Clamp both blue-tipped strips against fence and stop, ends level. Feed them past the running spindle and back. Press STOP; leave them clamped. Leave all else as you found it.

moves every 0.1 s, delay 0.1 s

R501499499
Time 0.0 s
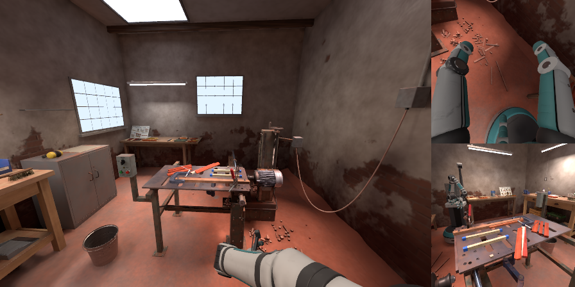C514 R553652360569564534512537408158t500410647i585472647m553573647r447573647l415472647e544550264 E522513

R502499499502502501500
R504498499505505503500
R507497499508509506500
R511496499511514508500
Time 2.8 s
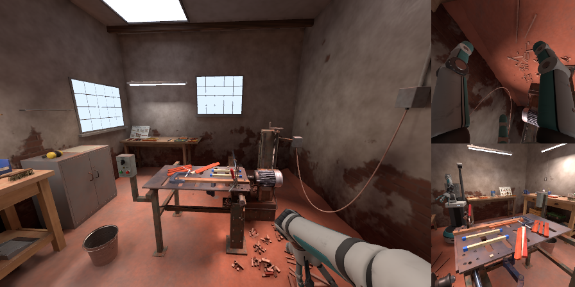C514 R593636356554582521487483598158t500410647i585472647m553573647r447573647l415472647e556546248 E522513

R515491496518526509500
R515491495518526509500
R515490495517526509500
R515490495517526509500
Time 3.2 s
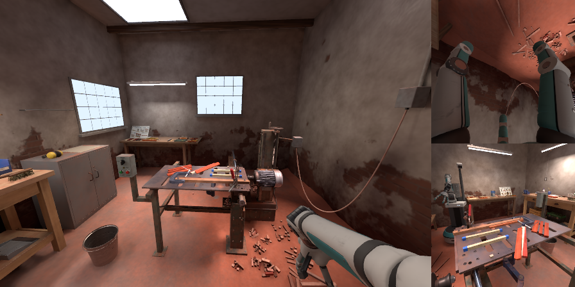C514 R599632354551583523528459587158t500410647i585472647m553573647r447573647l415472647e556546245 E522513

R515491495517526509500
R515490494517526508500
R515490494517527508500
R515490494518527509500
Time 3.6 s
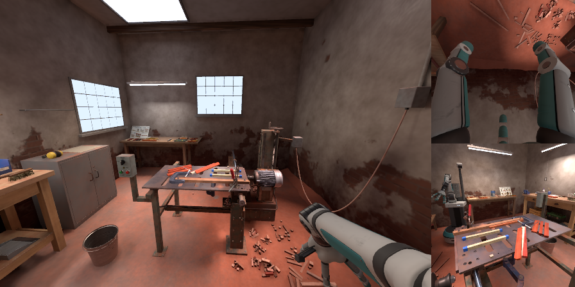C514 R604629353550583524560447561158t500410647i585472647m553573647r447573647l415472647e556546242 E522513

R515490494518526509500
R515490494517526509500
R515490494517526509500
R514489493517526509500
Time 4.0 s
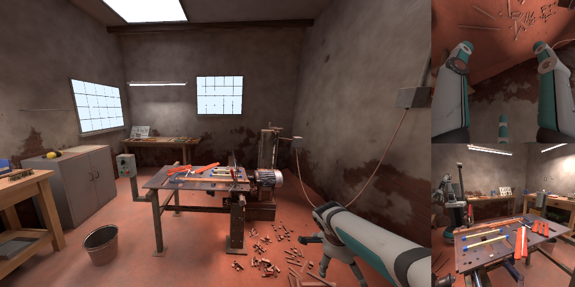C514 R611624350548584526584448511158t500410647i585472647m553573647r447573647l415472647e556546239 E522513

R514489493517526509500
R515489493517526509500
R515489493517526509500
R514489492517526509500
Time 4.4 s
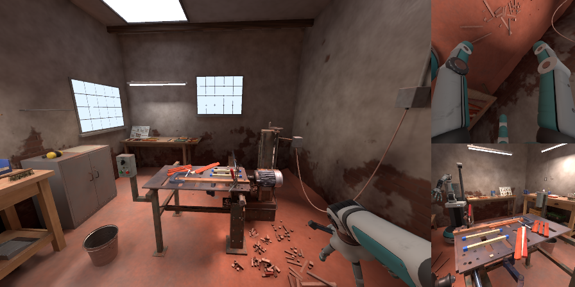C514 R617620348548583529586463465158t500410647i585472647m553573647r447573647l415472647e555546236 E522513

R513489493516523508500
R511491494513520507500
R508493495510515506500
R506495496507510504500
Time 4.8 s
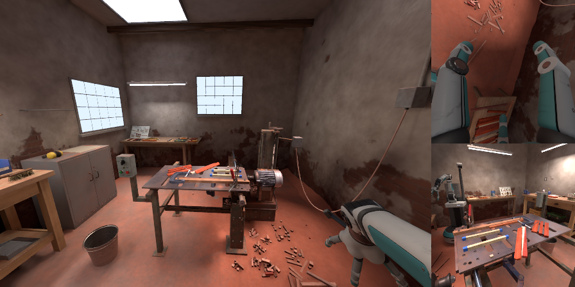C514 R622616346547582531574482435158t500410647i585472647m553573647r447573647l415472647e554546233 E522513

R504497498504505502500
hold
R501499499
hold
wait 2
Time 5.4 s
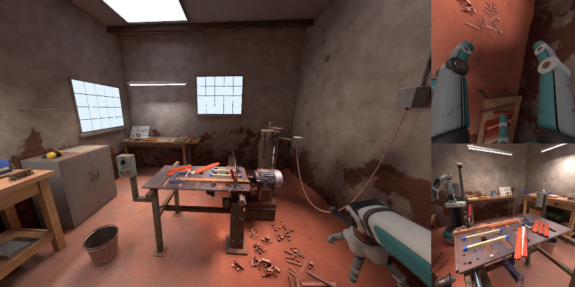C514 R623615345547582532571485431158t500410647i585472647m553573647r447573647l415472647e554546233 E522513

hold
hold
R501499498500501500500
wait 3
B501501500
B504504501
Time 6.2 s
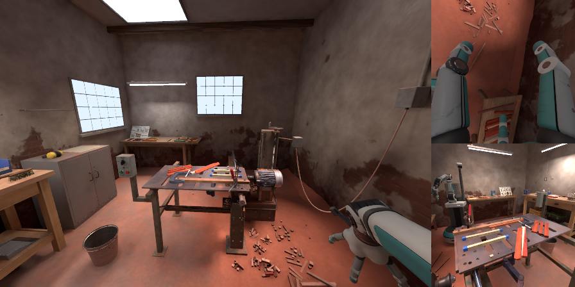C514 R623615345548582531571485431158t500410647i585472647m553573647r447573647l415472647e554546233 E522513

B508508502
B513512503
B517516504
R500500501 B520520506
